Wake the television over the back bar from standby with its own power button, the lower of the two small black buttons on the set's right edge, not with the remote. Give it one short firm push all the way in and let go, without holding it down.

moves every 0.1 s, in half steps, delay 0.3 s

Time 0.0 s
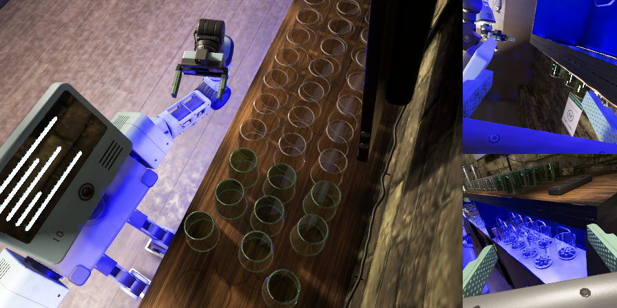C563 R396687231589506546546498411110e327759202 L469694390484508402599496484110e474767449

hold
R498494501 L498494501
R498480501e498482501 L498480501e497482503
R496464502499500498500e496464502 L496464502499500498500e495464504
R496452502e489450505 L496452502e491452508
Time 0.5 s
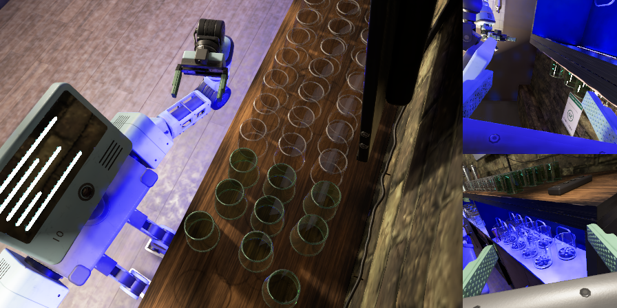C563 R396687231589506546546498411110e327759202 L469694390484508402599496484110e474767449

R498450501e489448505 L498452501e492452508
R498458501e495458502 L500460500e495460502
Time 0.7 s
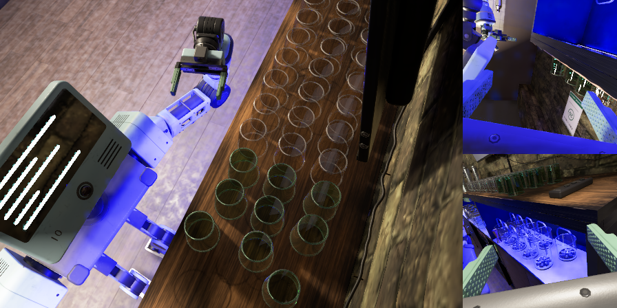C563 R395684231589506546546497411110e327757202 L469690390484508402599496484110e473764450

R500462500e497462503 L500462500e496462500
R502462499e497460503 L502460499e496460500
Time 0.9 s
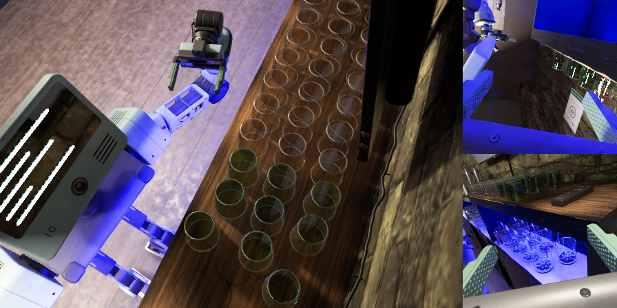C563 R395678231589506546546497411110e326751202 L468685390484508402599495484110e472759451

R504468498e501466502 L504468498e497466497
R507486497501500502500e507482501 L505482498501500502500e499482494
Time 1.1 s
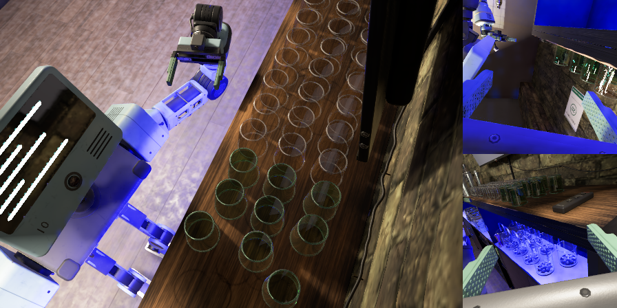C563 R395674231589506546546497411110e325746203 L468680390484507402599495484110e472754451

L505498498e500496496
R504502498 L504502498
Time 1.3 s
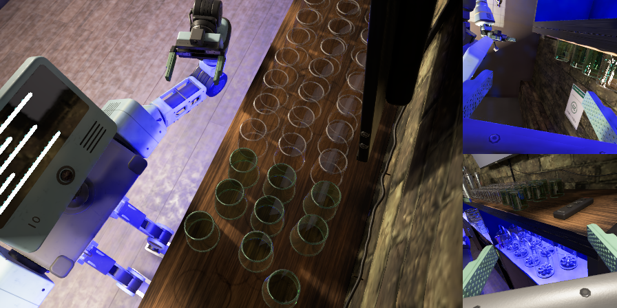C563 R395669231589506546546497411110e324741203 L469676390484507402599495484110e471749451

hold
hold
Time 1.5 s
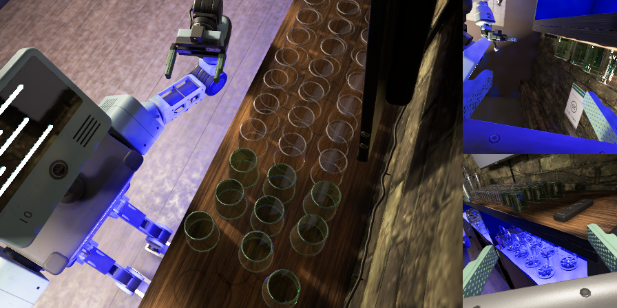C563 R396668231589506546546497411110e325739203 L469675390484508402599496483110e471747451

hold
L504496500496502491460
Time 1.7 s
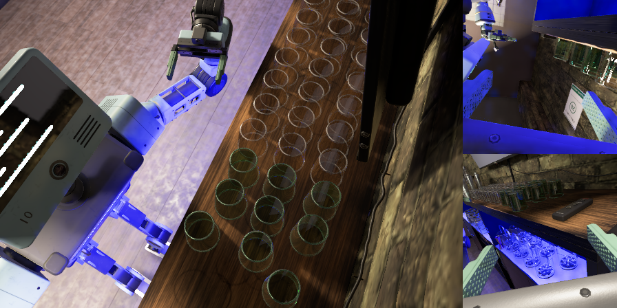C563 R396669231589506546546498411110e325740203 L470675390484508402599497483110e471748450

L511494500492504482460
L513490499491504474460
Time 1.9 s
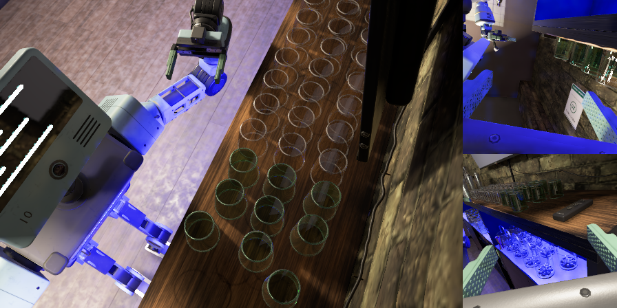C563 R396669231589506546546498411110e325739203 L469675390484508402599496483110e471747451

L511488495489504470460
L509486492489504465460
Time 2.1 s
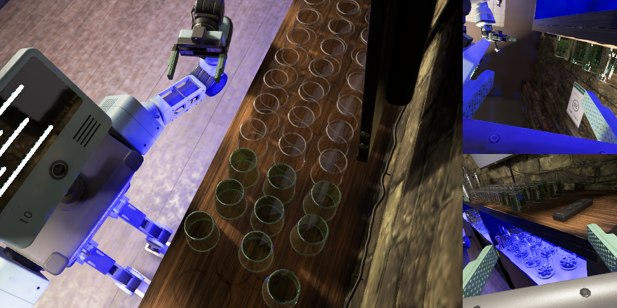C563 R396669231589506546546498411110e325739203 L470674390483507402598491483100e471747450

L509484490488504464460
L507482486489502465460
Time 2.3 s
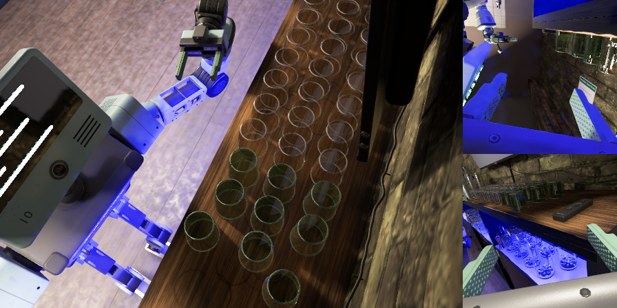C563 R396669231589506546546498411110e325739203 L471673390482505402596480482071e472747449

L504480485491502465465
L504478483492500462500
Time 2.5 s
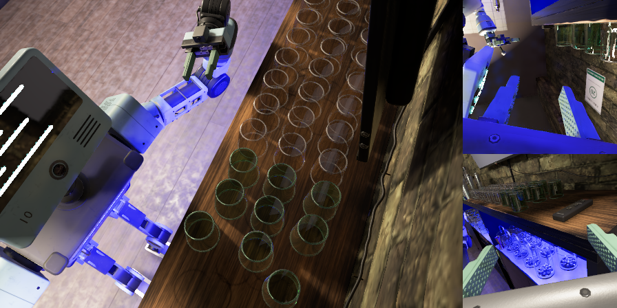C563 R396669231589506546546498411110e325739203 L473672388481503402592466481042e473747448

L502478479492498462500
L501476478495498463500
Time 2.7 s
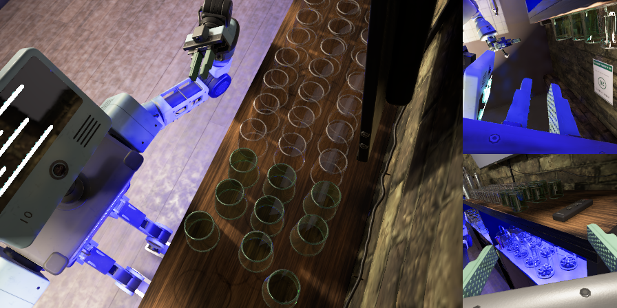C563 R396669231589506546546498411110e325739203 L473670387480502402587454482013e475746448

L499476478495498465500
L499474478496496462500
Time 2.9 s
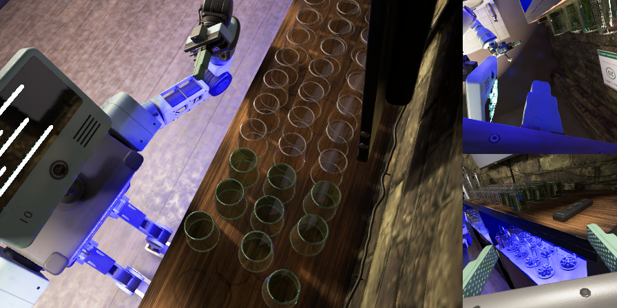C563 R396668231589506546546498411110e325739203 L474667385481502402579441483000e475743447

L501474478498492461500
L501472478499492463500e496456506
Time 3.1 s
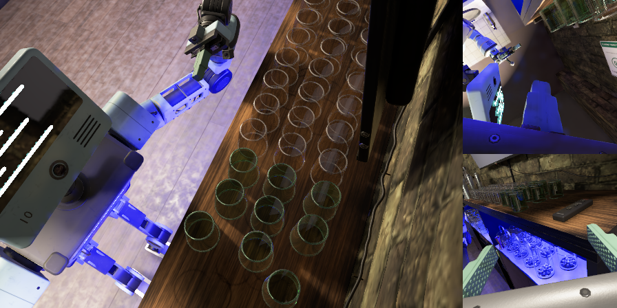C563 R396668231589506546546498411110e325739203 L474665382482503402570430485000e476740448

L502470475500492465500e507462495
L505470476502490464500e515458485
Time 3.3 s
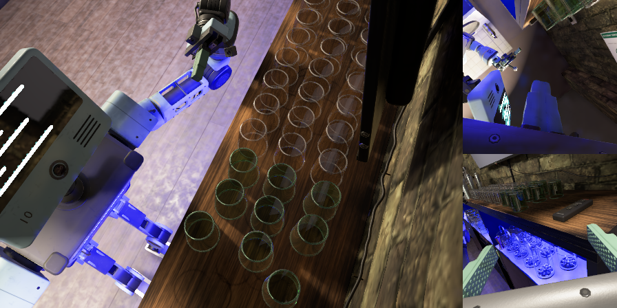C563 R396668231589506546546498411110e325739203 L474662380484505401559420487000e475736449

L507470475504488465500e524460474
L507470477504486465500
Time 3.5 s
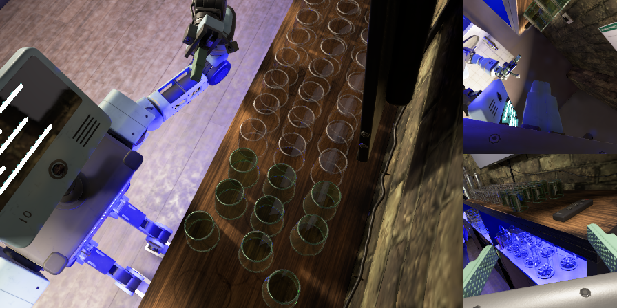C563 R396668231589506546546497411110e325739203 L474659377488507401547413488000e475731450

L507470477507486466500
L510468478507484466500
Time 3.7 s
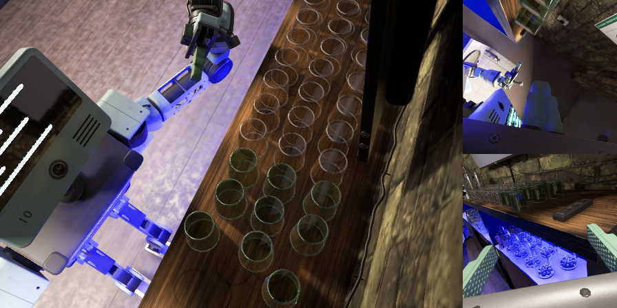C563 R396669231589506546546498411110e325739203 L475656375493510401535407488000e476727448

L514468476507484466500
L516470476510484469500
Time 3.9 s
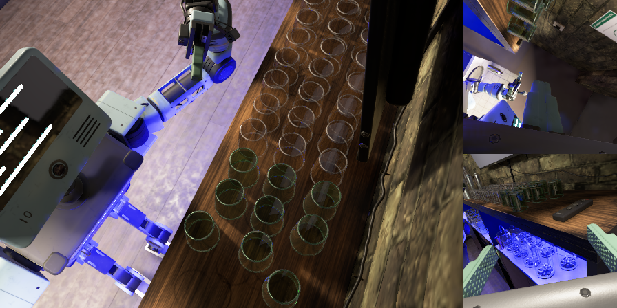C563 R396668231589506546546498411110e325739203 L476652372500512401523404488000e479722444

L517470475512482468500
L520470476512482468500
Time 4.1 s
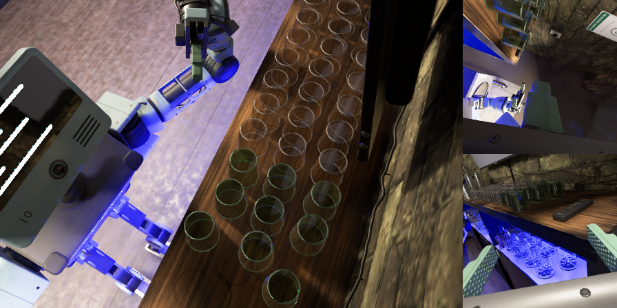C563 R396668231589506546546498411110e325739203 L477649369507515401511402486000e482717440

L522472475513482470500
L524472474514482472500
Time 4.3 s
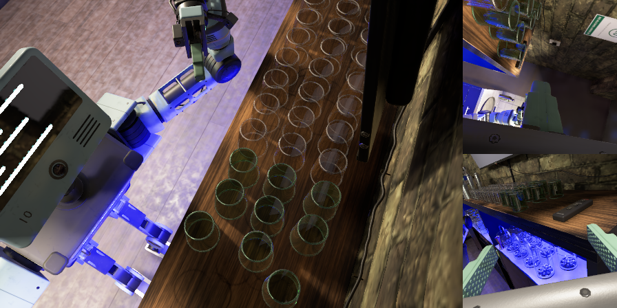C563 R396668231589506546546498411110e325739203 L479646367515518403501402481000e483711436

L527472473516482471500
L528474470516482471500
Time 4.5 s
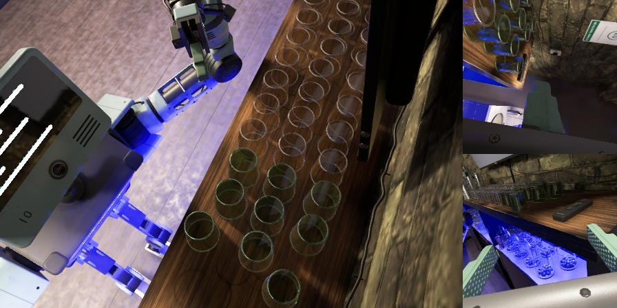C563 R396668231589506546546498411110e325739203 L481642364524521405490403476000e484706432

L530476469516480471500
L532476468518480472500
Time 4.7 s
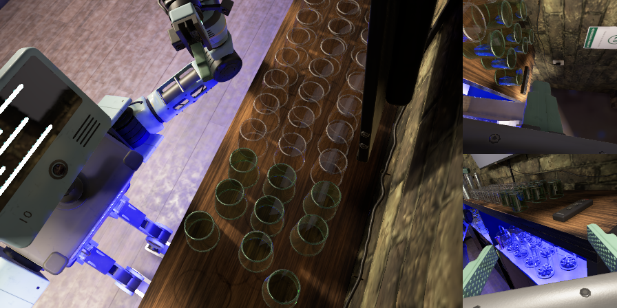C563 R396668231589506546546498411110e325739203 L484639361533523409482407469000e484701428

L533476466518482472500
L536476462519482474500
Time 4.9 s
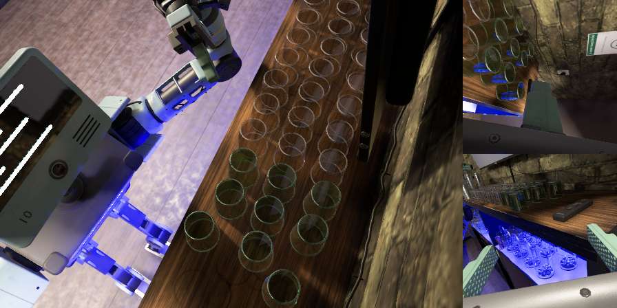C563 R396668231589506546546498411110e325739203 L487636358542525413474411462000e484696425

L539478459519482474500
L538480457521482473500
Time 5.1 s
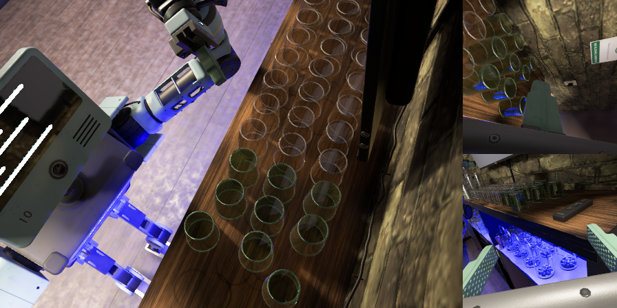C563 R396668231589506546546498411110e325739203 L491634354551527418468418453000e483691421

L540480456522482475500
L542482451522482475500
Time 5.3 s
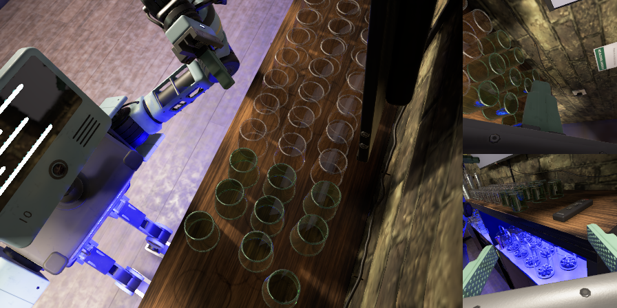C563 R396668231589506546546498411110e325739203 L495631350559527424464425445000e483687417

L543482448522482475500
L544484446522484475500
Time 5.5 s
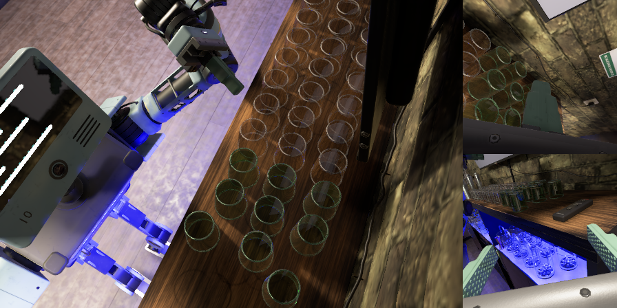C563 R396668231589506546546498411110e325739203 L499629345567527430460434436000e482684413

L544484441524484476500
L544486437524484476500
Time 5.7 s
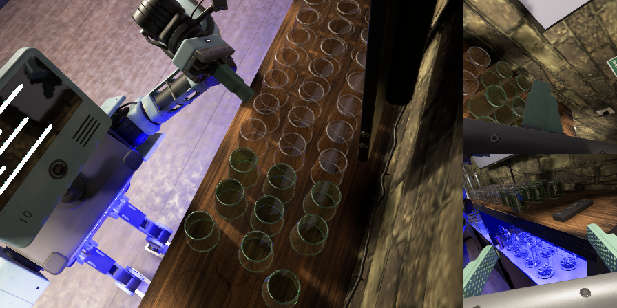C563 R396668231589506546546497411110e325739203 L504627340574526438459444428000e481681409

L545488434524486476500
L548490431525486478500
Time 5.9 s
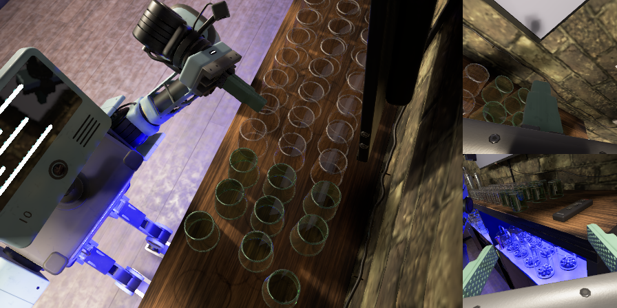C563 R396668231589506546546498411110e325739203 L509625334579525445459454421000e480678404

L547490427525486478500
L544490426525488478500
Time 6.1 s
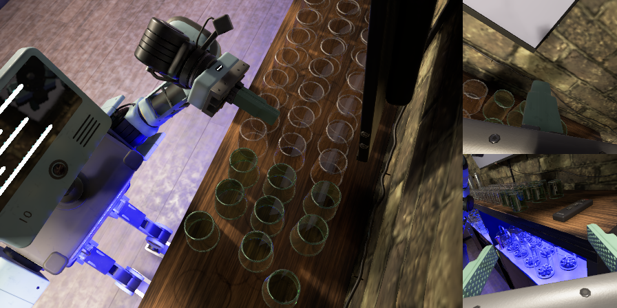C563 R396668231589506546546497411110e325739203 L514624326585523452460466415000e478675397

L541492429523490479500
L533494442519492483500
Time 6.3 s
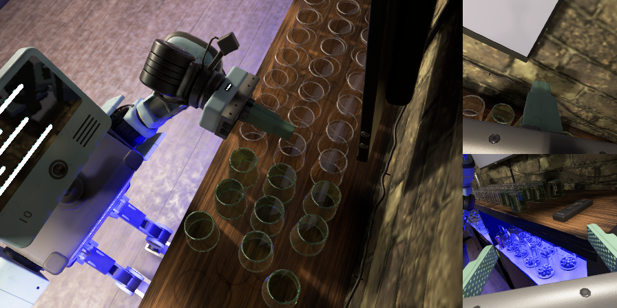C563 R396668231589506546546497411110e325739203 L520623319589520459463478410000e476673391

L525498456514494487500
L512498477
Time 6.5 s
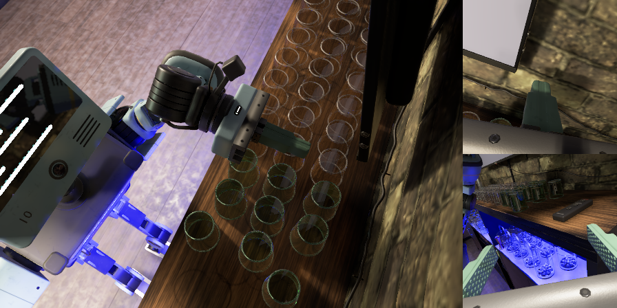C563 R396668231589506546546498411110e325739203 L525622311592517465466491407000e474671383

L504500494
L501500502500500500500
